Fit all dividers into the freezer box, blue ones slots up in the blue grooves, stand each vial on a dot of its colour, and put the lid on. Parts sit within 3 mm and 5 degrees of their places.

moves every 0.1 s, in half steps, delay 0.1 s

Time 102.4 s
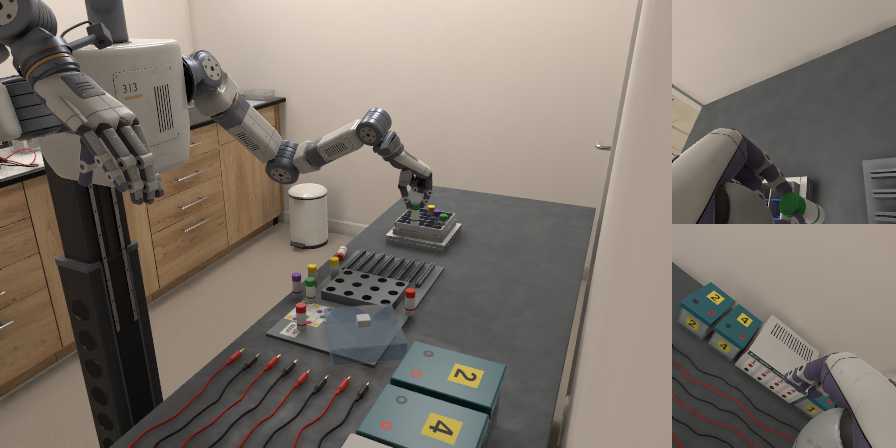C522 R431552413500600500589500454096t515488623i521606624m504606625r487607622l472604602e335538409 L550619575501600500400501496007t515468624i515437625m507456565r490459557l478459552e465605619

L519500621
L519500621e475472567
L519500621499498498500e476472563
L520500617
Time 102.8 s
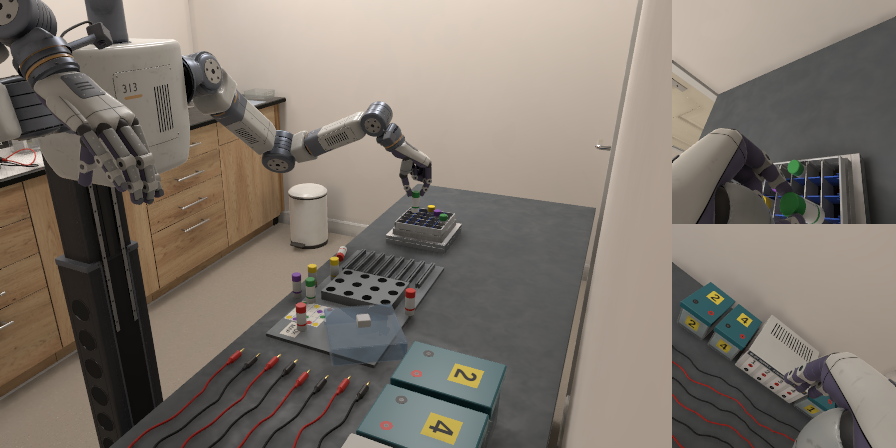C522 R431552413500600500589500454096t515488623i521606624m504606625r487607622l472604602e335538409 L553619598501600500400501496007t515468624i515437625m507455564r490458556l478458551e460600632

L517504607
L516504593
L510510566
L506510544
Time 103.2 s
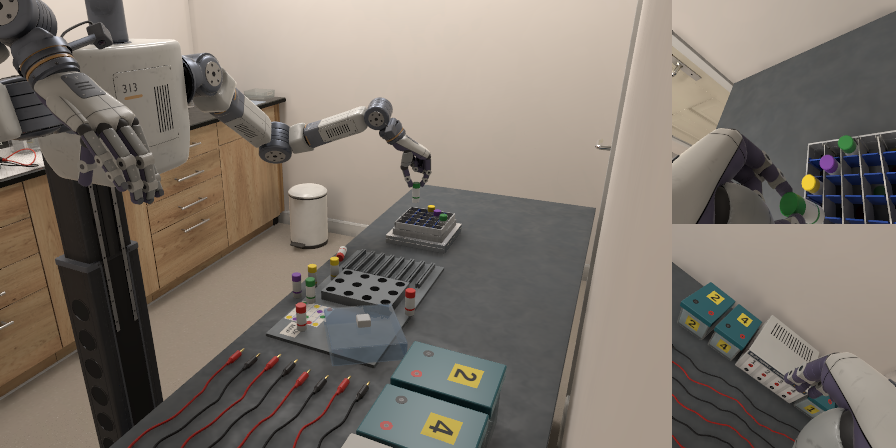C522 R431552413500600500589500454096t515488623i521606624m504606625r487607622l472604602e335538409 L556620618502600500400502495007t515468624i515437625m507455564r490458556l478458551e456596641

L504508522
L500504508502500499500
L500500500
hold
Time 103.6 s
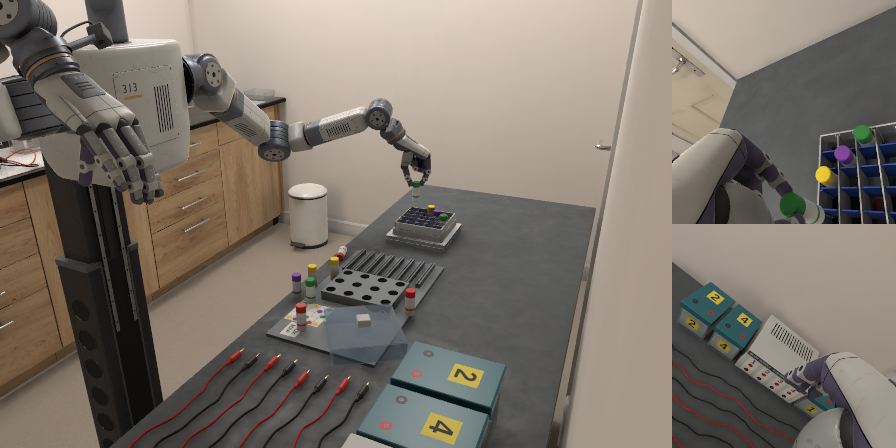C522 R431552413500600500589500454096t515488623i521606624m504606625r487607622l472604602e335538409 L557621622502600500400502495007t515468624i515437625m507455564r490458556l478458551e455595642

hold
hold
L499514498499500502500
L498530499497500503500
L498548499
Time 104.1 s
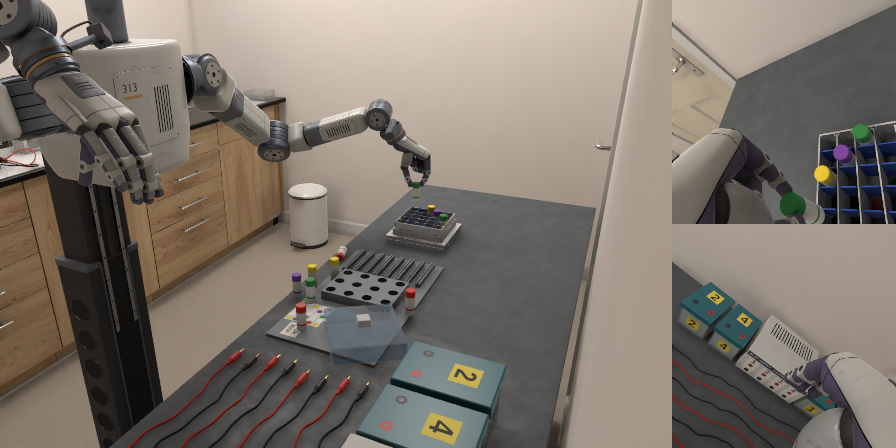C522 R431552413500600500589500454096t515488623i521606624m504606625r487607622l472604602e335538409 L557623622501600500400501495007t515468624i515437625m507455564r490458556l478458551e455595642

L500556500
L500558500
L500552500
L498542501
